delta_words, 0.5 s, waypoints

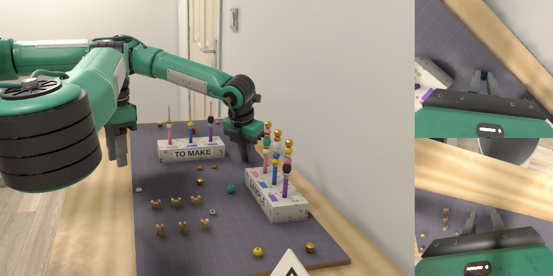R -192 321 734, 0 100 0, -61 0 79, 32. L 118 422 974, 19 96 20, 72 0 -69, 15. Base. Camera 450, 0 35 94, 100 0 0

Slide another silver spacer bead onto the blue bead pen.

R right 27 down 64 away 57 ccw 16 L left 60 up 115 away 5 close 4 B500500500
